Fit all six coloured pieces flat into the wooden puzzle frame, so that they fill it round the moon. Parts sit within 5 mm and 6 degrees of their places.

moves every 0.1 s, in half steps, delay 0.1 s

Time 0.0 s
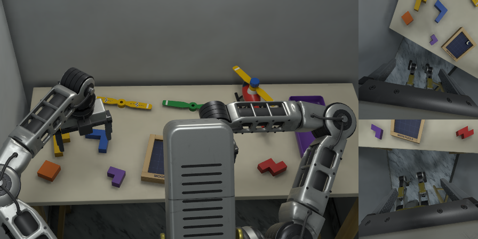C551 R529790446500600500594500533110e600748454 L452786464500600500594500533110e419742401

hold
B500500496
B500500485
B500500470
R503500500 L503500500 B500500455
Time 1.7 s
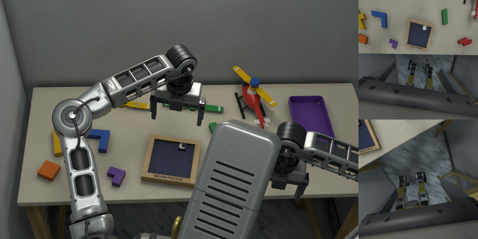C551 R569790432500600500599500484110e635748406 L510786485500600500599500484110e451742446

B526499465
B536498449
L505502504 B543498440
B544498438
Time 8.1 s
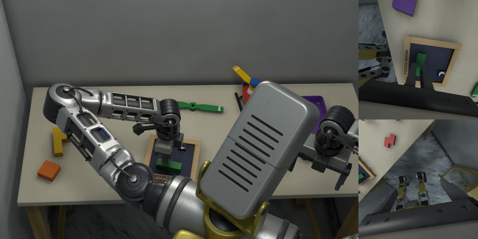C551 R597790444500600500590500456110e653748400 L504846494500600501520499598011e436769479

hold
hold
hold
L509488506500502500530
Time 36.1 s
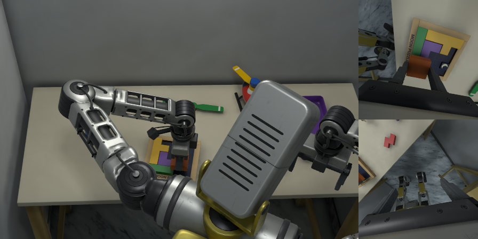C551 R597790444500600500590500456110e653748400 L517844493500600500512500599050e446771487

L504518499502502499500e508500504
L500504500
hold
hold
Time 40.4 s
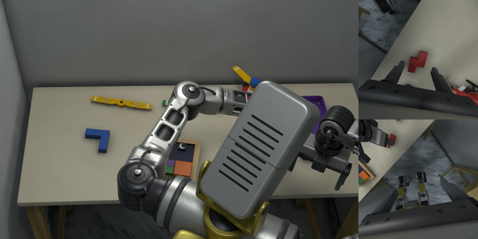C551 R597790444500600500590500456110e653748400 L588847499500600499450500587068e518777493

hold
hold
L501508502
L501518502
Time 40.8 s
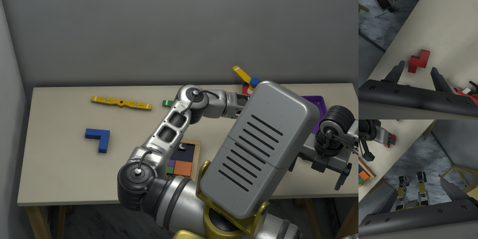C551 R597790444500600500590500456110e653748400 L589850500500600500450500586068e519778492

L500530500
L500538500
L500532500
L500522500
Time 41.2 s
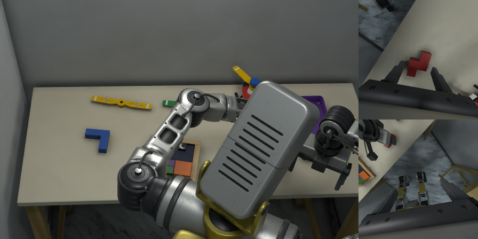C551 R597790444500600500590500456110e653748400 L589856500500600500450500586068e520782492

hold
L500502500
L500500500500500500470
hold
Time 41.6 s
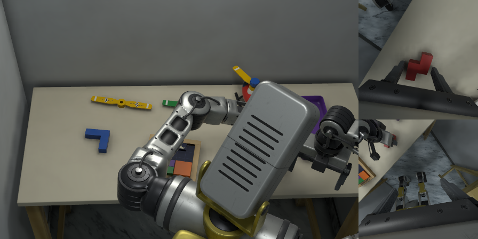C551 R597790444500600500590500456110e653748400 L589859500500600500450500586068e520783491

hold
hold
hold
hold
L500486500
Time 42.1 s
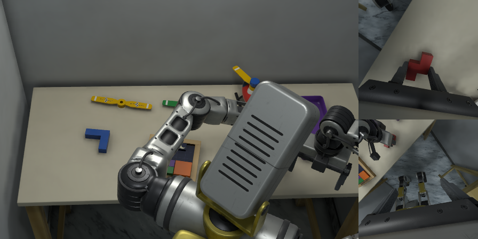C551 R597790444500600500590500456110e653748400 L589859500500600500450500586050e520783491

L497466500500502500500
L487440502500506500500
L469426505498510501500e464448519
L435434513498518501500
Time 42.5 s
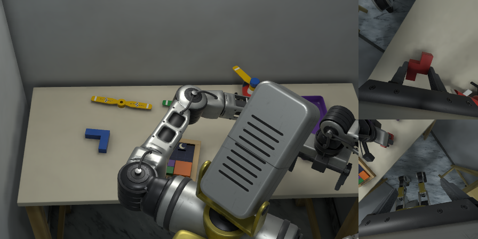C551 R597790444500600500590500456110e653748400 L587850500500600500452500588050e518779493

L403458516500522500500
L387480518500526500500
L385492519498528501500
L385498519498530501500
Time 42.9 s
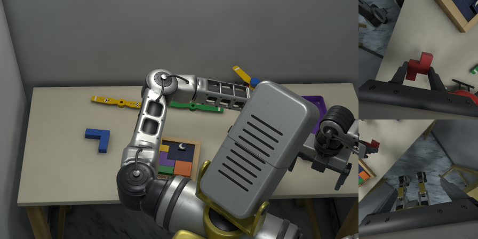C551 R597790444500600500590500456110e653748400 L566841504501600500469500595050e498771499

L385502519498532501500
L385502519501530502500
L385500519501530502500
L385500519498528501500
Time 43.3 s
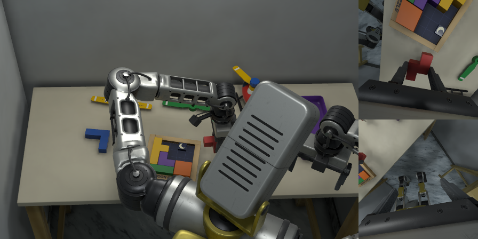C551 R597790444500600500590500456110e653748400 L541841508500600500491500600050e474770498

L385502519498526501500e398498463
L393510516500524500500e414502461
L411520513500518500500e431508464
L444528508500512503500
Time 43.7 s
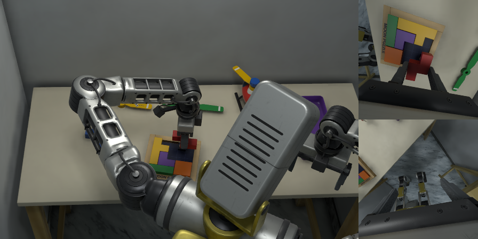C551 R597790444500600500590500456110e653748400 L517843512501600500511500599050e452770491

L476528505
L494518502500502500500
hold
hold
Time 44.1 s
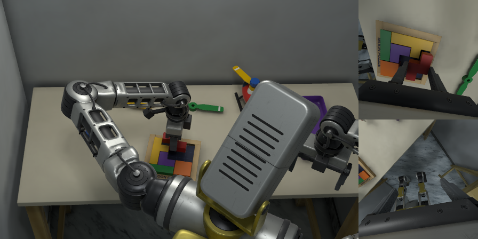C551 R597790444500600500590500456110e653748400 L511847513500600500515500599050e447772488

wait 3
L501502502
L501506502
L500508500
L499510498
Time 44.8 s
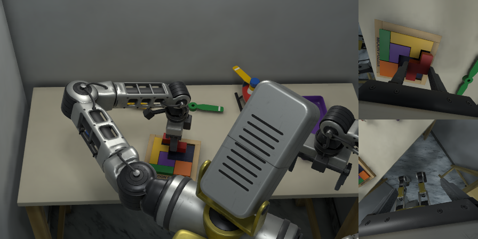C551 R597790444500600500590500456110e653748400 L512848513500600500515500599050e447773488

L499510498
L499510498
L496508498500498500500
L496508498
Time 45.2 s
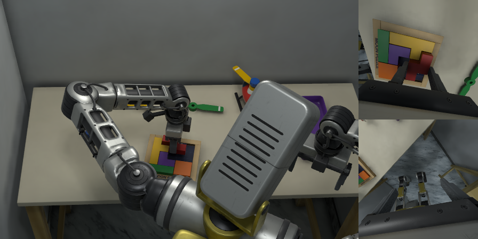C551 R597790444500600500590500456110e653748400 L511850513500600499514501599050e447773488

L499510498
L500510500
L501510504
L501510504
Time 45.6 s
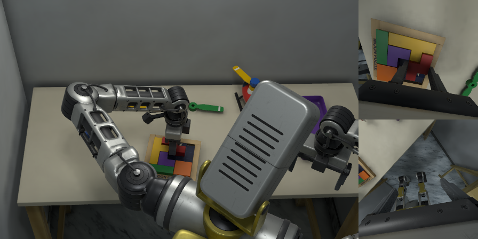C551 R597790444500600500590500456110e653748400 L511853513500600499514501599050e447774488

L501508502
L502506499
hold
hold
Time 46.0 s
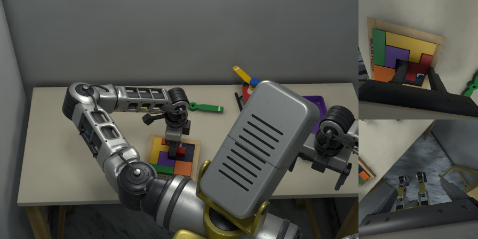C551 R597790444500600500590500456110e653748400 L511854513500600500514500599050e448775488

hold
L500500500500500500510
L501500502500500500508
hold
L500500500
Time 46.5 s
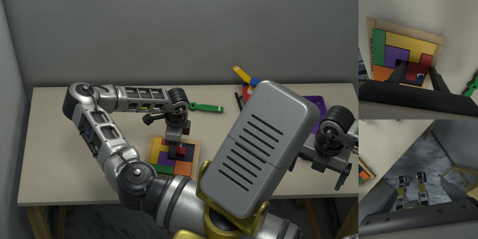C551 R597790444500600500590500456110e653748400 L511854513500600500514500599060e448775488

L499492498
L499478498
L485464503
L461454511
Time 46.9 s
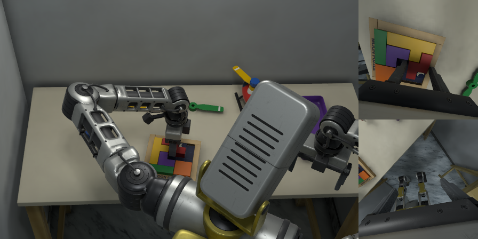C551 R597790444500600500590500456110e653748400 L511852513500600500514500599058e447774488

L432460515500500500483
L405480520500498500500
L389496524500496500500
L384500528
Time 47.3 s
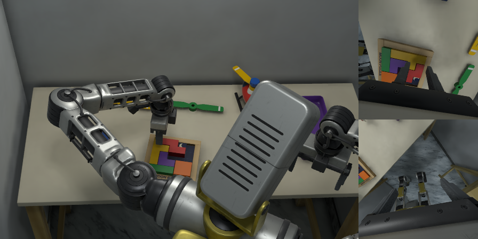C551 R597790444500600500590500456110e653748400 L497844516500600500513500599041e437773480

L386502527501496502500
L387502525
L384500525500496500500
L384500525
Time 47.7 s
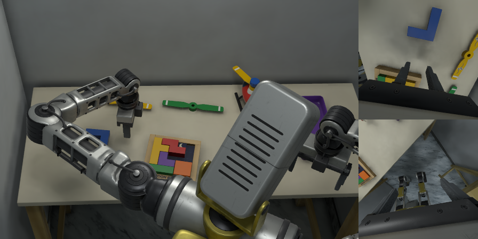C551 R597790444500600500590500456110e653748400 L475845522500600500511500599041e426774468

L392504525500498500500
L400512523501498502500
L425520515
L461526508
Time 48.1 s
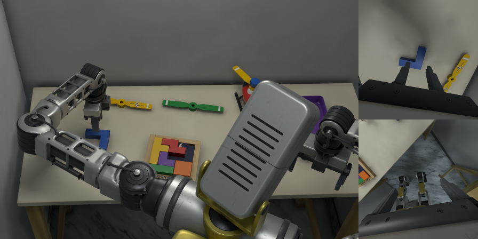C551 R597790444500600500590500456110e653748400 L448846528501600500508500600041e422775462

L488524504
hold
L501502502500498500500
hold
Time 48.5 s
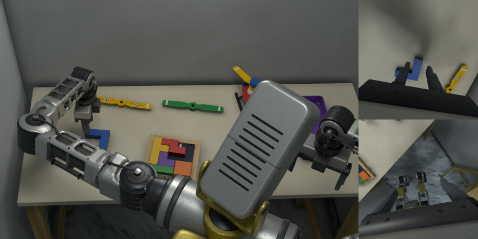C551 R597790444500600500590500456110e653748400 L443850529500600500508500600041e423775462

hold
L502508499
L502516499
L502530499
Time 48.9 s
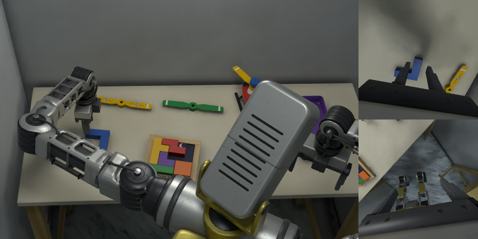C551 R597790444500600500590500456110e653748400 L443851529500600500507500600041e423775463

L500538500
L500532500
L500522500
hold
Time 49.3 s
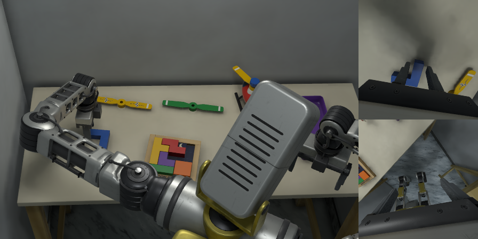C551 R597790444500600500590500456110e653748400 L443858529500600500507500600041e424776464

L500504500
hold
L500500500498500501470
hold
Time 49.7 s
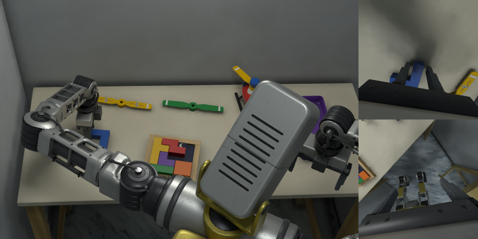C551 R597790444500600500590500456110e653748400 L443859529500600500507500600041e424776465

hold
hold
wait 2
L500486500
L502466499500502500500
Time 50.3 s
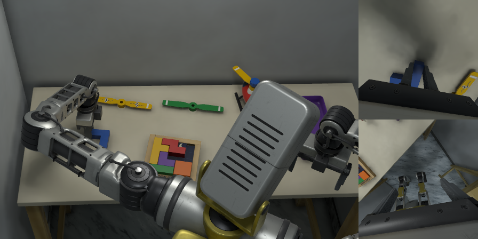C551 R597790444500600500590500456110e653748400 L443859529500600499507501600024e424776465

L512442496500512500500
L529426496500524500500
L560436491500536500500
L588456485500546500500
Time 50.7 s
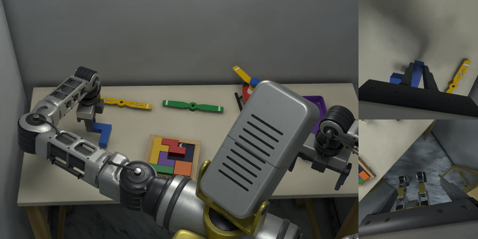C551 R597790444500600500590500456110e653748400 L446848528500600500517500599024e423775462

L601478483500554500500
L603492482499558498500
L603498482497562500500
L603500482500562500500
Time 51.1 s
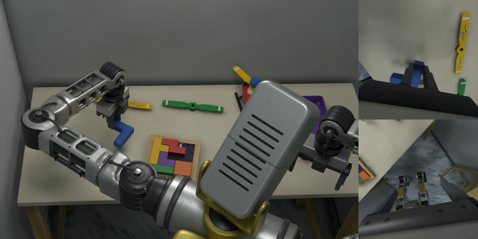C551 R597790444500600500590500456110e653748400 L467841525499600500553500585024e425775467

L603500482500562500500e537494547
Re499496498 L601500483499562498500e544492550
L603500485499562498500
L601500483499562498500
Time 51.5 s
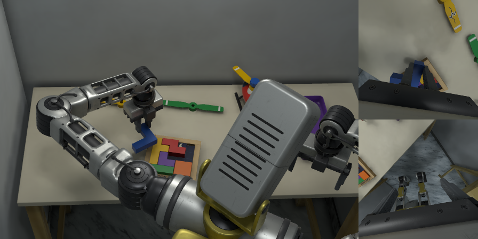C551 R597790444500600500590500456110e653747400 L489841521499600500587501550024e434774477

L603500482499558498500
L606502482500554500500
L599510482500546500500
L584518486500538500500e563502536
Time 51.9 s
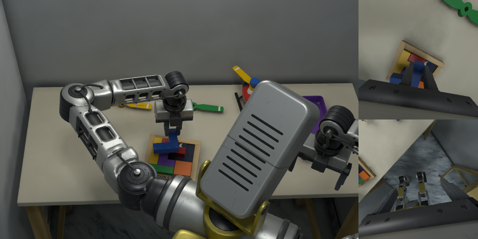C551 R597790444500600500590500456110e652747400 L512842517499600500600501507024e448774488

L551526492499524498500e543504521
L522526496499512498500
L504518499
hold
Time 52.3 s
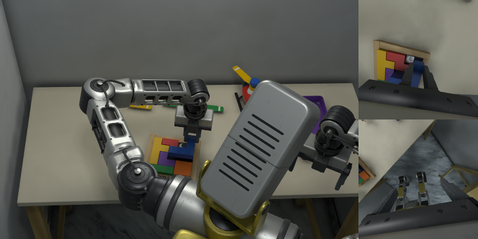C551 R597790444500600500590500456110e653747400 L525847514499600499599500487024e458775494

hold
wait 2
L500500500500502500500
L502504499
L502508499
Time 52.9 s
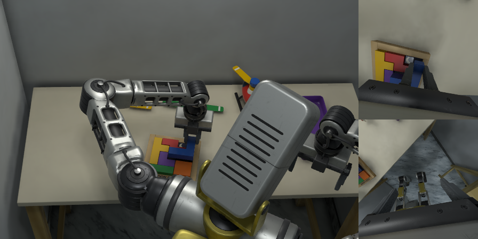C551 R597790444500600500590500456110e653747400 L525847514500600499599500487024e458776494

L500510500
L500510500
L499510498
L496510498500502500500
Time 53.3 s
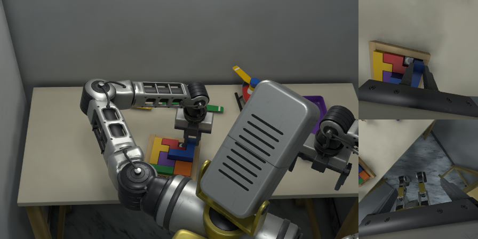C551 R597790444500600500590500456110e653747400 L525849514500600499599500486024e458777494

L496510498
L499510498
L500510500
L501510502
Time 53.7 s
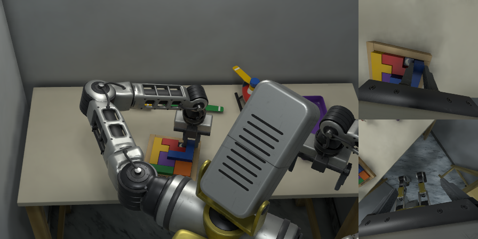C551 R597790444500600500590500456110e653747400 L524852514500600500599500485024e458778494

L500510503
L501508502
L500506500
L500504500
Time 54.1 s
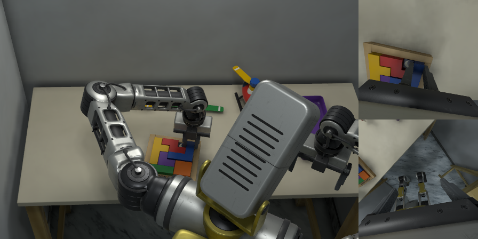C551 R597790444500600500590500456110e653747400 L524854514500600499599500485024e459779494

hold
hold
L500500500500500500510
L500500500500500500509
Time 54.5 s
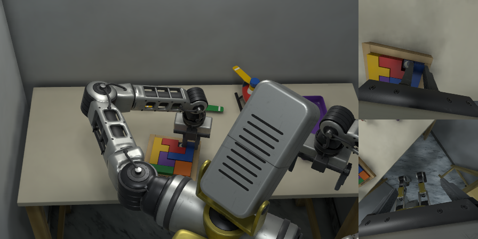C551 R597790444500600500590500456110e653747400 L524855514500600499599500485024e459779494

L500498500
L500492500
L500482500
L500464500
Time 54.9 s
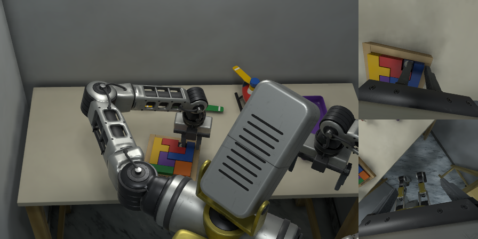C551 R597790444500600500590500456110e653747400 L524854514500600499599500485033e459779494

L500446500500498500540
L500434500500498500540
L500428500500500500540
L500432500500500500537
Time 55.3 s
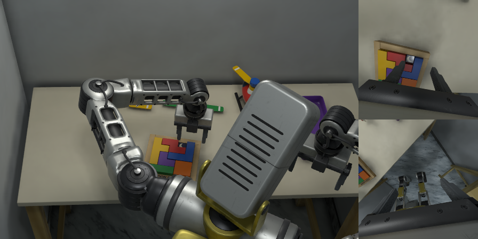C551 R597790444500600500590500456110e653747400 L524843514500600500599500486073e457775493

L500438500
L500456500e499476498
L500472500
L500486500
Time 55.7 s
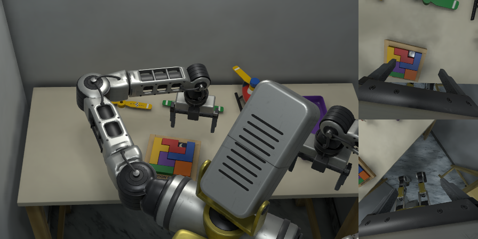C551 R597790444500600500590500456110e653747400 L524830514500600500599500486110e456769493

L500496500
hold
hold
hold
